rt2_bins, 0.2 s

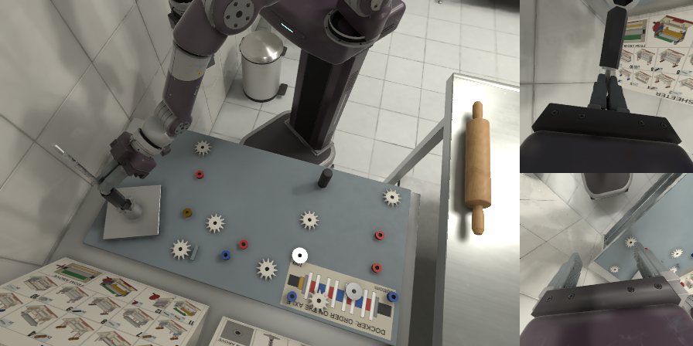R 344 -51 282, 0 0 -100, 0 100 0, 94. L 708 107 217, 92 -2 -40, 2 100 0, 9. Base. Camera 593 533 849, -26 -33 -91, -80 61 1

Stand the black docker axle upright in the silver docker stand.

0 128 128 128 128 128 128 0 128 128 119 128 133 128 255 128 128 128
